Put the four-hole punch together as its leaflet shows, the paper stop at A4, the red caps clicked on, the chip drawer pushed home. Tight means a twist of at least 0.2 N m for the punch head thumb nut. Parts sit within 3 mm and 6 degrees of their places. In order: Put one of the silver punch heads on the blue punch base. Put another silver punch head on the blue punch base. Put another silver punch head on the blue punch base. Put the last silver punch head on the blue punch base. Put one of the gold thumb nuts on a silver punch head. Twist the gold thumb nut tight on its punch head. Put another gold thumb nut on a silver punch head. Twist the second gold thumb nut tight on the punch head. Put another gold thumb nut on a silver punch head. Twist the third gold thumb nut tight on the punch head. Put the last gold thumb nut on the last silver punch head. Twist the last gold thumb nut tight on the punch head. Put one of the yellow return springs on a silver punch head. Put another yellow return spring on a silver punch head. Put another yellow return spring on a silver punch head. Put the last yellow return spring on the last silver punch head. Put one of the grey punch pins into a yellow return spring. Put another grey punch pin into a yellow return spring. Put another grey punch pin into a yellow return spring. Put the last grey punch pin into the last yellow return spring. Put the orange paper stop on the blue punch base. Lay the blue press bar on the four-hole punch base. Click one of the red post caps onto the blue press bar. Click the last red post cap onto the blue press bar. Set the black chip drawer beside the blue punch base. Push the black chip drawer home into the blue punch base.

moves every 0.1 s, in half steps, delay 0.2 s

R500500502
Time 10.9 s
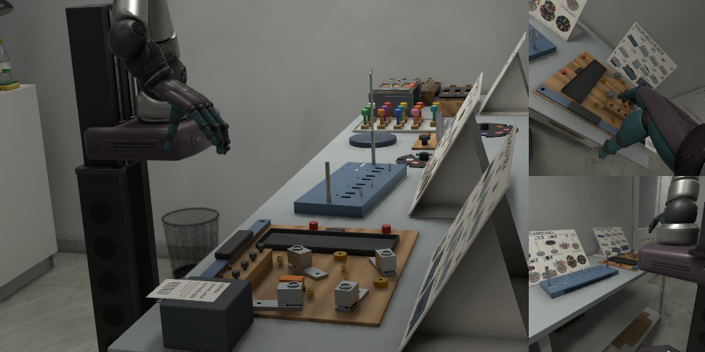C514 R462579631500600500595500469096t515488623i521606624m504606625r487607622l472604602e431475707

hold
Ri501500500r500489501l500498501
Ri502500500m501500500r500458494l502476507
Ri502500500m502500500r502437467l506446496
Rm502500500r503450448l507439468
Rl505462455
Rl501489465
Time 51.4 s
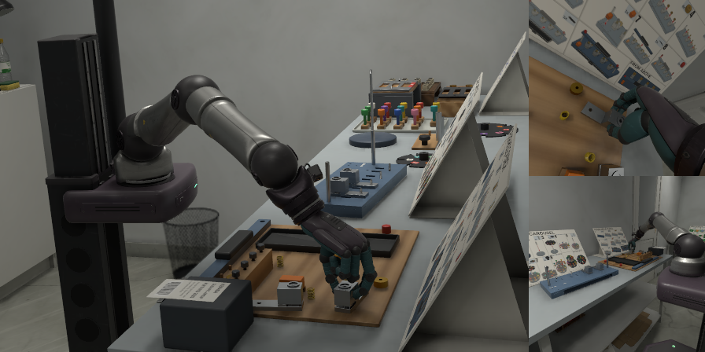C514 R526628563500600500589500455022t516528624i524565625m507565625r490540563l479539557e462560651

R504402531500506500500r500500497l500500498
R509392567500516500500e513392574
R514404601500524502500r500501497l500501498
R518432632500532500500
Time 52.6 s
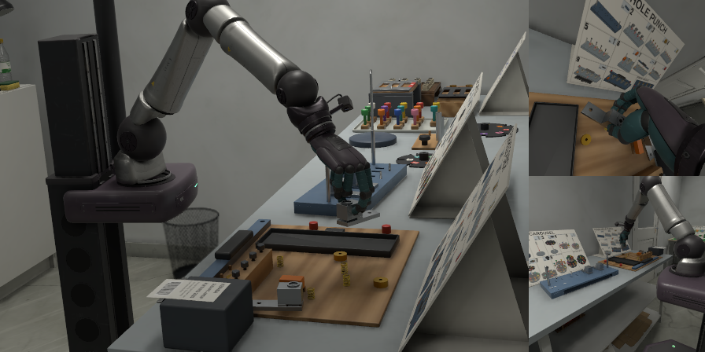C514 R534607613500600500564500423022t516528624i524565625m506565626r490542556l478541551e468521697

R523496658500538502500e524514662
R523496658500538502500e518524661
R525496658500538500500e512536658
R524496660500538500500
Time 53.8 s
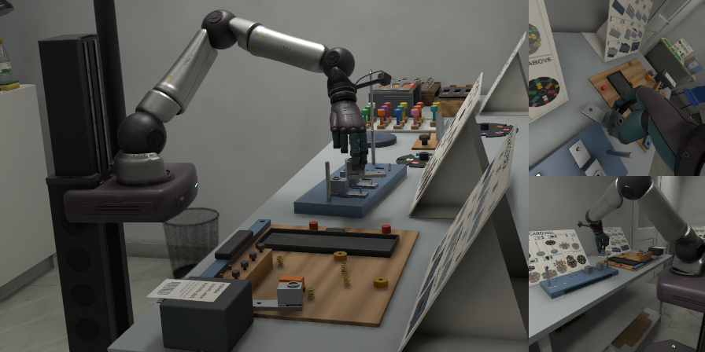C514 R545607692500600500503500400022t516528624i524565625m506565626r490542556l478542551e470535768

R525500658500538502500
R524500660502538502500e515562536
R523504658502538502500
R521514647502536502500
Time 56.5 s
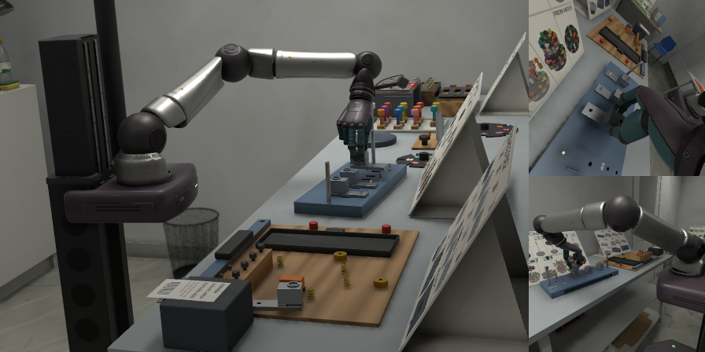C514 R554616747500600500458500409022t515528624i524565625m506565626r490543556l478542551e475558782

R496502497t503529489i498486495
R497502495498500498500
R498502498
R498504500
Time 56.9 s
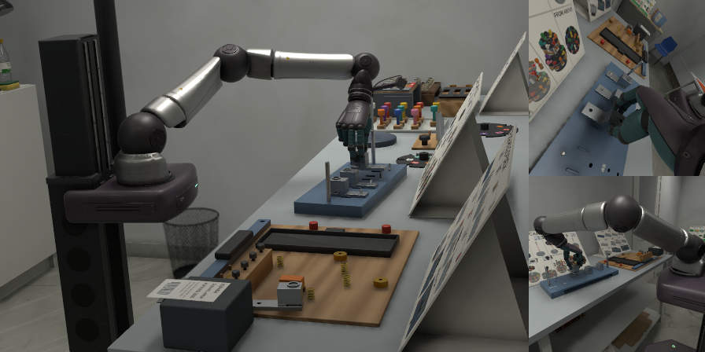C514 R554617747501600499459499409022t515528624i523565625m506565626r490543556l478542551e474558783

R498504500
hold
R498500498
hold
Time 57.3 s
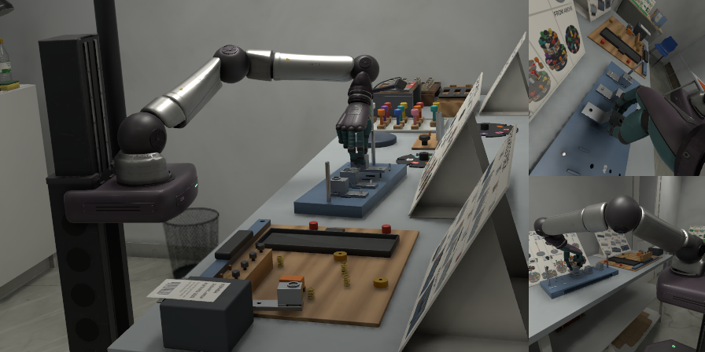C514 R554618747502600498459499409022t515528624i523565625m506565626r490543556l478542551e474559784

hold
hold
R498504500
R498510500502500502500
R498516500
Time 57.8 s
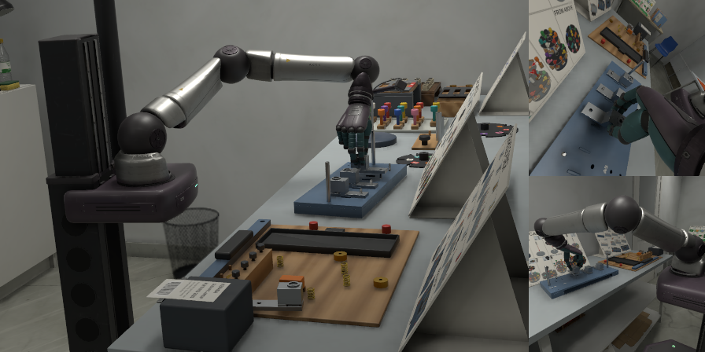C514 R554619747502600498459499409022t515528624i523565625m506565626r490543556l478542551e474559784

R496514499
R496510499
R496508499
R498506498
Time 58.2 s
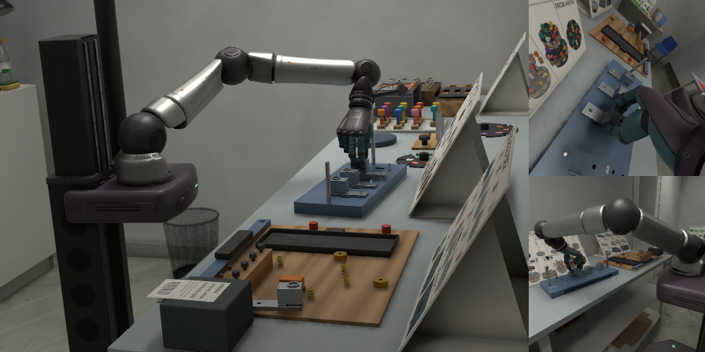C514 R554621747501600499459499409022t515528624i523565625m506565626r490543556l478542551e475560783

R498506498
hold
hold
R498500500t502522493i499490497m500488496
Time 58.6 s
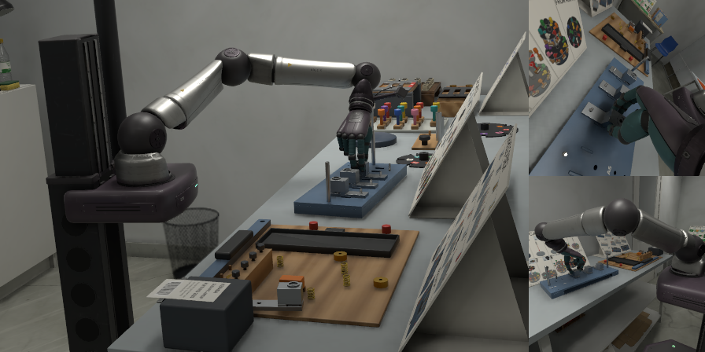C514 R554623747501600499459499409022t515528624i523565625m506565626r490543556l478542551e475561784

Rt501508498i500496499m500496499
Rt500499500i500501500m500501500
Rt500497500i500503500m500503500
Rt500495500i500505500m500505500
Rt500493500i500508500m500508499r500499502l500499504
Rt500495500i500505500m500506499r500498506l500499503
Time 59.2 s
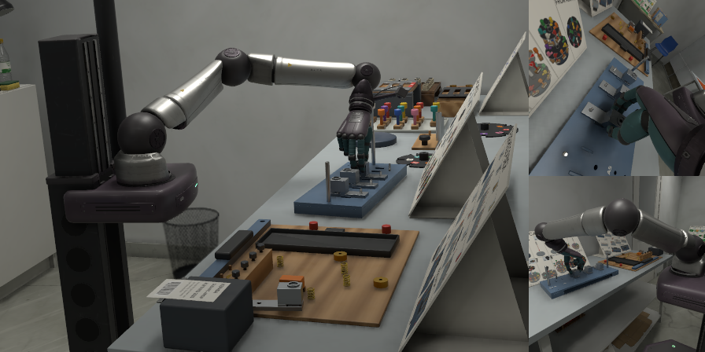C514 R554623747501600499459499409028t515525624i524568625m506568626r490543556l478542551e475561784

R496498497t500498500i500502500m500503500r500499504l501498506
Rl500499503
Rr500500502l500500503
Rm500499500l500500502
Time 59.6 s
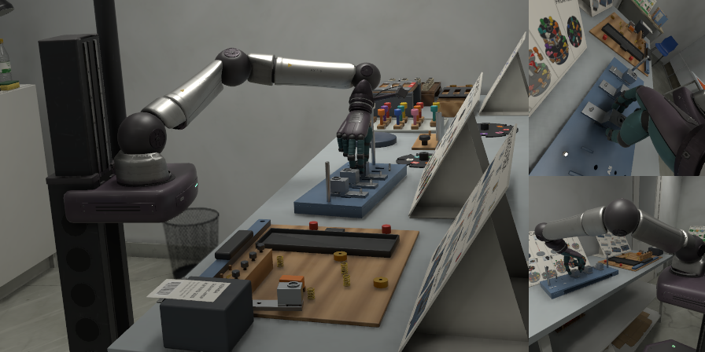C514 R554623747501600499459499409039t515520624i524573625m506574625r490541561l479540556e475561784

Rr500500502
R498496498r500500502
R496482497l501500501
R496462491r500500502
R489438473
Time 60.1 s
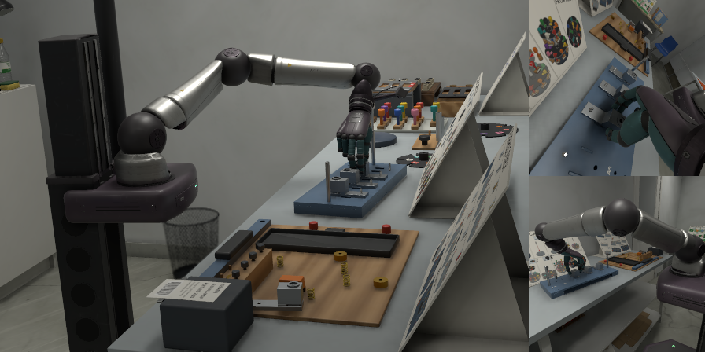C514 R554623747501600499459499409038t515520624i524573625m506573626r490541564l478539558e475561784

R484424448500498500500r500499501e488462489
R473428411500496500500r500499501e484456489
R464446378500494500500e484454487
R456468356500494500500e488456481
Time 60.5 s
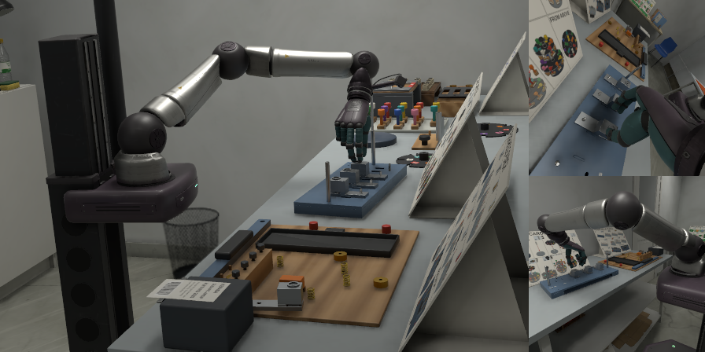C514 R552613742501600499459499409038t515520624i524573625m506573626r490541565l479539559e474556783

R454486348500494500500e495460476
R452494345500494500500e502466472
R452498345500494500500e509470467
R452498345500494500500
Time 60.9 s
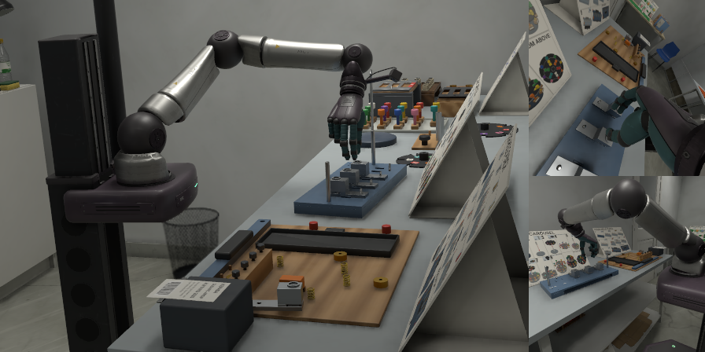C514 R546608719501600499463500407038t515520624i524573625m506573626r490540566l479540559e471549780

R452498345500494500500
R452498345498494500500
R452500345498494500500
R452500345498494500500
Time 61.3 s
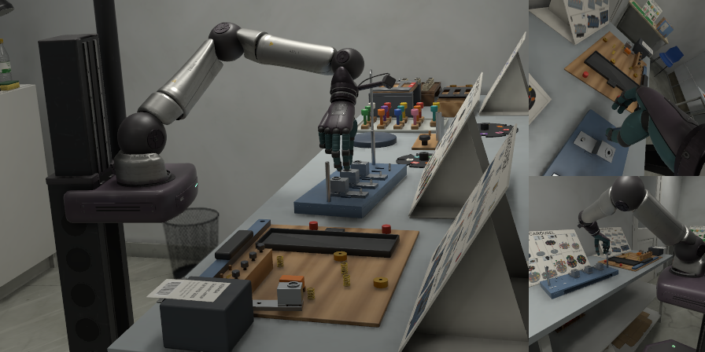C514 R538608693501600500466500406038t515520624i524573625m506573626r490540566l479540559e474543773

R452500345500494500500
R452498345500494500500
R454498346500492500500
R452498345e537488408
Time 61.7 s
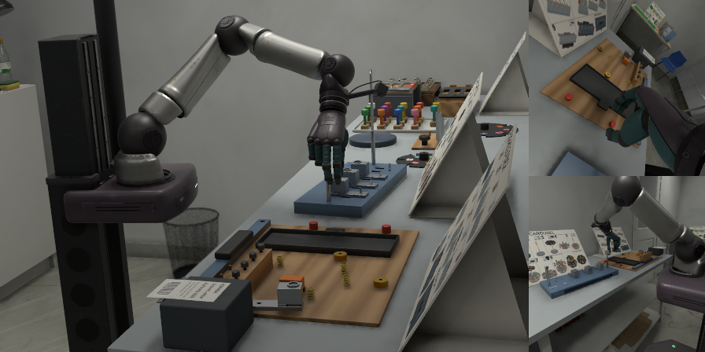C514 R531608667500600500469500405038t515520624i524573625m506573626r490540566l479540559e478538762

R452500345498492500500
R452498345498494500500
R454498346498492500500
R454498346500494500500
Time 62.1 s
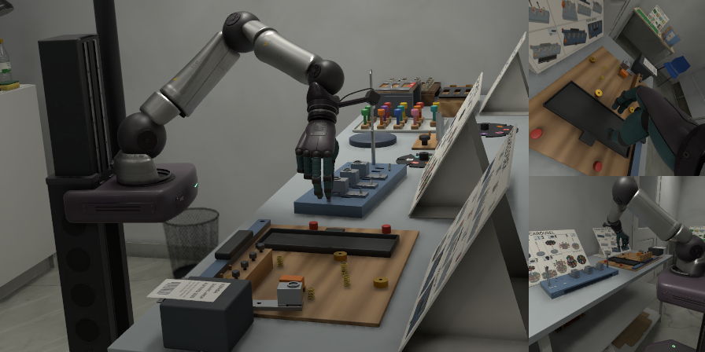C514 R523608642500600500473500404038t515520624i524573625m506573626r490540566l479540559e484536746

R454500346500494500500
R452500347500494498500
R452498347498494498500
R452498347498494498500
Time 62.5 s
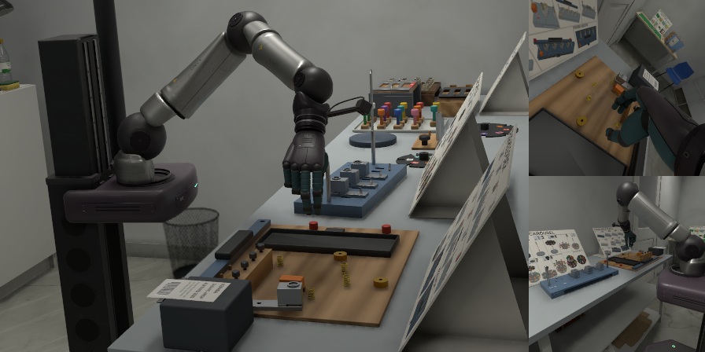C514 R516608616500600500477500403038t515520624i524573625m506573626r490540566l479540559e488534726

R454498348498494500500
R454504348500492500500
R455510350e483546366
R458532367500494500500e484554378
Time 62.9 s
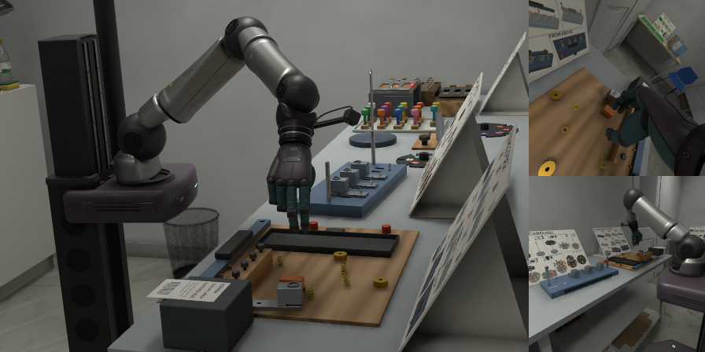C514 R509608591500600500480500402038t515520624i524573625m506573626r490540566l479540559e487536704

R465552391498496500500
R478564430
R489560463498498498500
R497544487
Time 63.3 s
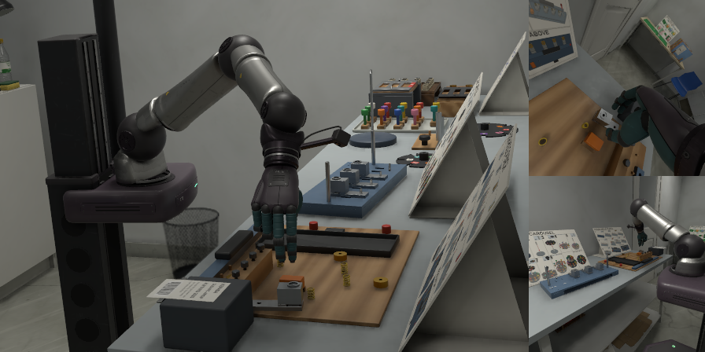C514 R502614569499600501484500401038t515520624i524573625m506573626r490540566l479540559e485544683

R498526498
R500512502
hold
hold
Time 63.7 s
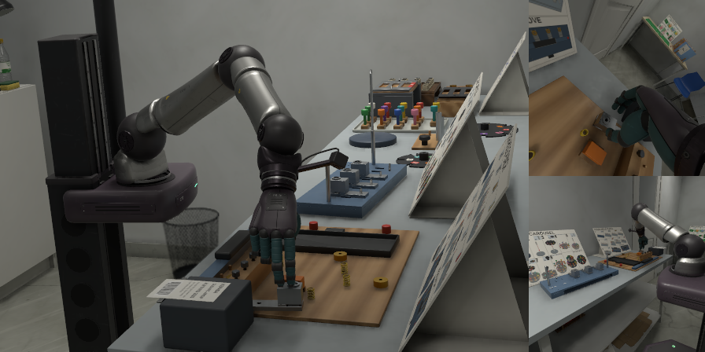C514 R501621565500600500484500401038t515520624i524573625m506573626r490540566l479540559e484549678

hold
R498500502
hold
hold
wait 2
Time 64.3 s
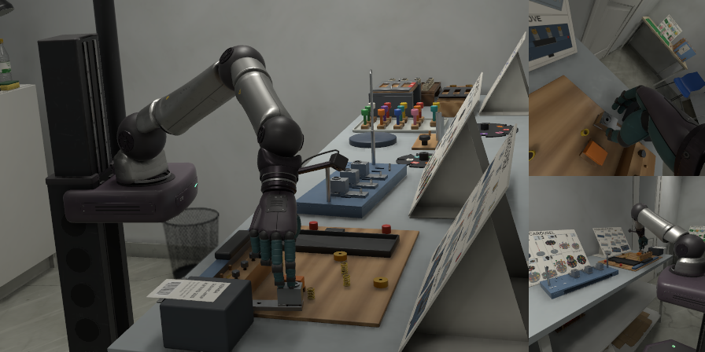C514 R501622566500600500484500401038t515520624i524573625m506573626r490540566l479540559e485549678

R499498506
hold
hold
hold
hold
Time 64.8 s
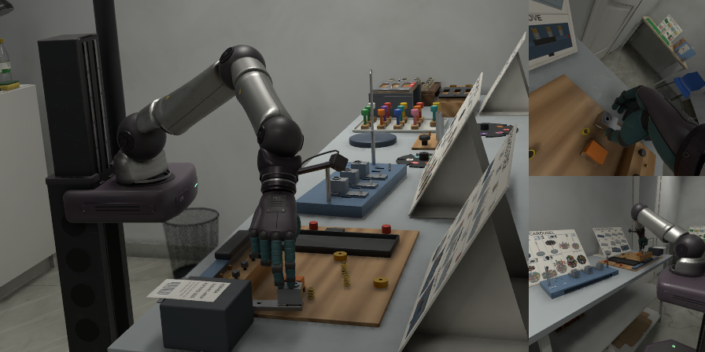C514 R501622566500600500484500401038t515520624i524573625m506573626r490540566l479540559e485549678

R500510502
R499522504
R499532506
R499532506
R499522504
hold
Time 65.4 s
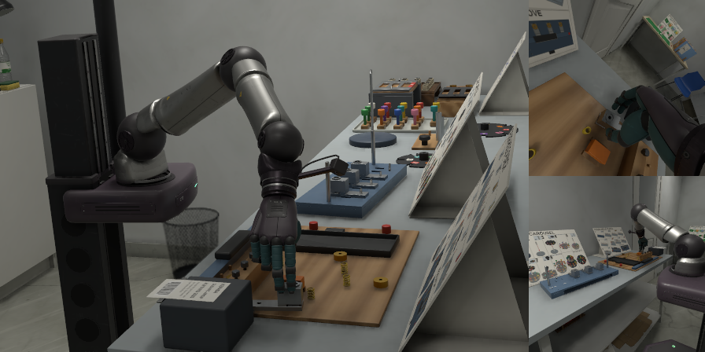C514 R501625566500600500484500401038t515520624i524573625m506573626r490540566l479540559e485550678

hold
hold
Rt500505500i500496500m500494500
hold
Rt500505500i500496500m500494500
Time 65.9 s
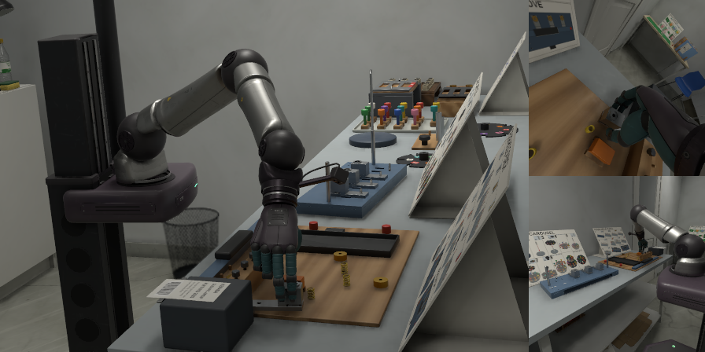C514 R502628567500600500484500401038t515520624i524573625m506573626r490540566l479540559e486551678

Rt500504500i500496500m500499499
Rt500504500i500496500
Rt500504500i500496500
Rt500504499i500498499m500497499
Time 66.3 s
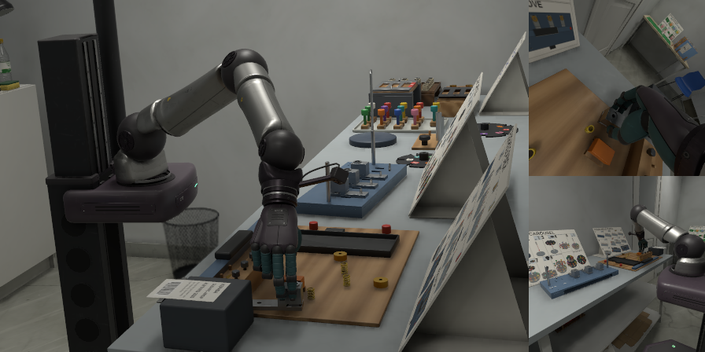C514 R501628566500600500484500401028t515526624i524568625m506568626r490540566l479540559e486551678

Rt501515496i499493498m500492498r500500498l500500498
Rt503526491i498488496m500487496r500500497
Rt503528489i498486496m499487495l500500497
R498494502t503528489i498485496m499486495r500500497
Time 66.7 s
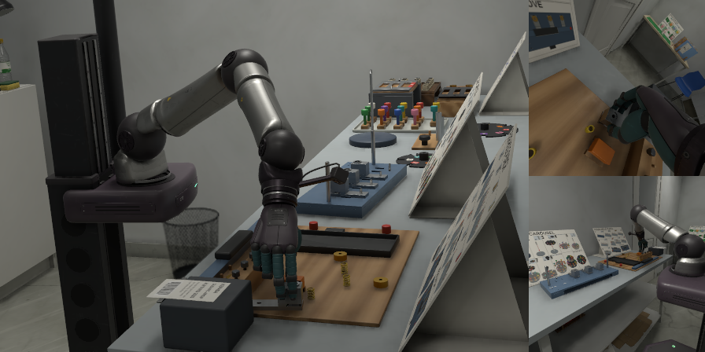C514 R502628567500600500484500401024t515528624i524567625m506567625r490540565l479540559e486551678

R498480502r500500497l501501498
R499458506500498502500l501501498
R503424517500494500500r500500497l500501498
R509400535500486500500
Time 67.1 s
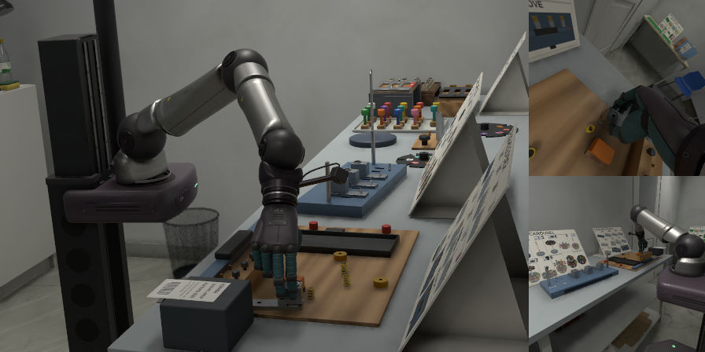C514 R501628567500600500484500401022t515529624i523566625m506566625r490540561l479540556e486551678

R518394571500472500500i498485495r500501497l500500498
R530408604500458500500
R541438637500446500500l500501498
R544468652500438500500r499501499
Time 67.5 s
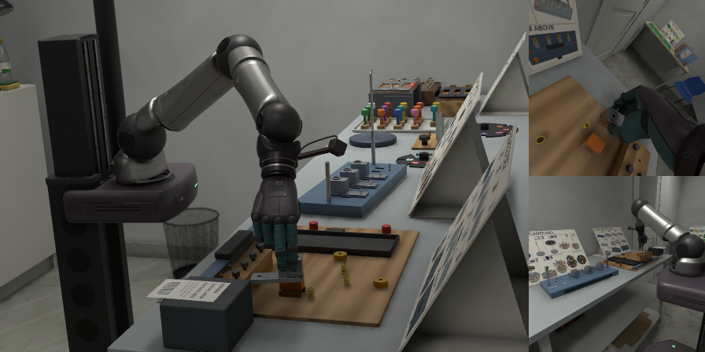C514 R503614571500600500491500400022t515529624i523566625m506567625r491540559l479541553e483542683

R547488659500434500500
R547494659500434500500e420420571
R547496659500434500500r500501499l500500499e418432561
R547496661500434500500
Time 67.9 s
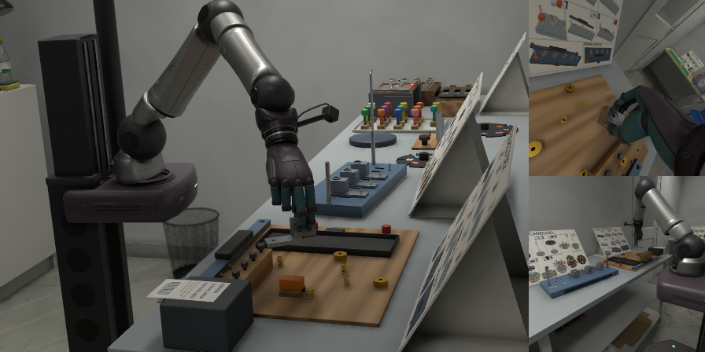C514 R510607594500600500524500403022t515529624i523566625m506566625r490542557l478542552e473524699

R547496661502434500500
R547496659502434500500
R547496659502434500500
R547496659500434500500
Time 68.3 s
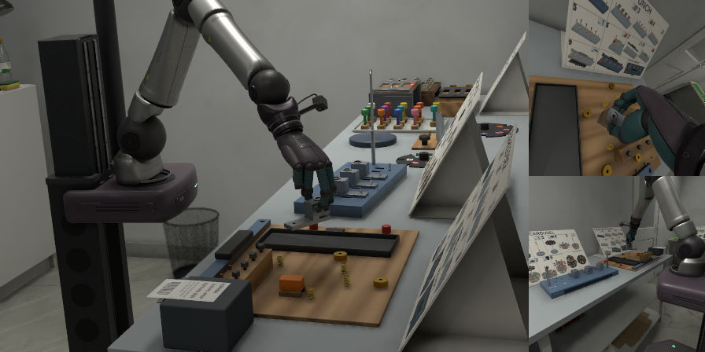C514 R518607621500600499558500419022t515529624i523566625m506566625r490542556l478542551e459513708

R545496658500434500500
R545496658500434498500
R545496656502434498500
R547496659502434498500
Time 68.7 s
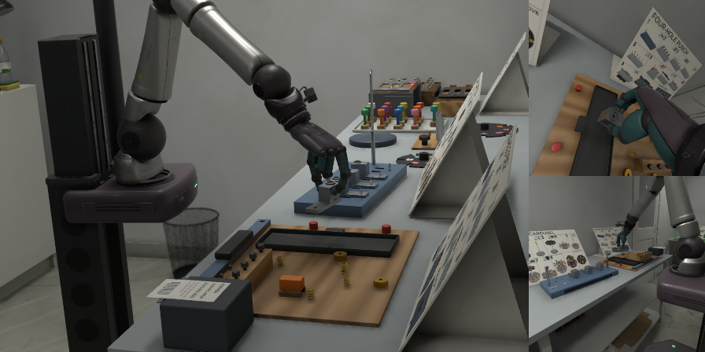C514 R526607647499600499585500447022t515529624i523566625m506566625r490542556l478542551e447508711

R547496657502436500500
R547498659502436500500
R547498659502434500500
R547498659502434500500
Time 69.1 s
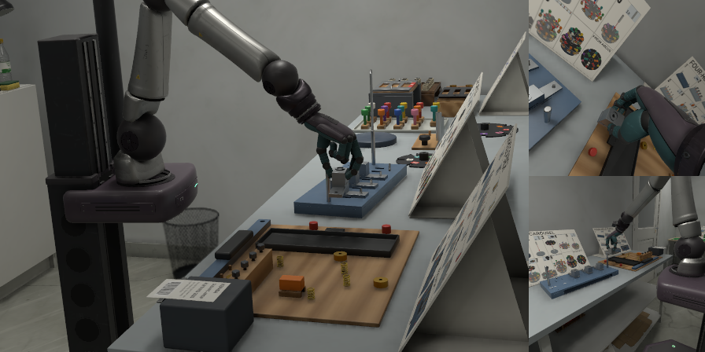C514 R534607674500600499598500482022t515529624i523566625m506566625r490542556l478542551e442507712

R545496658500434500500
R545496658500434498500
R545496658500434498500m499485493r500501500
R547496657502434498500e556520503
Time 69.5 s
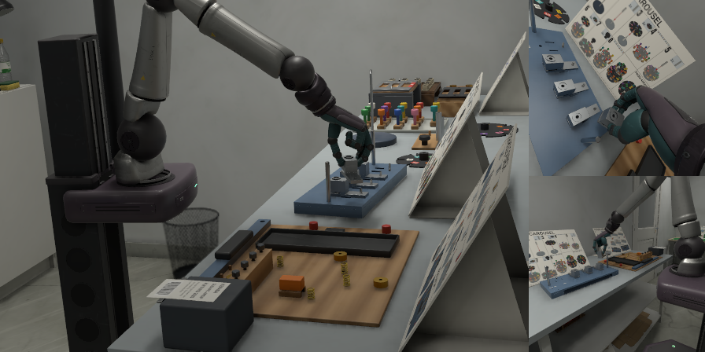C514 R542607700499600500598501519022t515529624i523566625m506566625r490542556l478542551e445507712

R547496657502436500500
R547496657502436500500
R545498658502434500500
R543500656502434498500
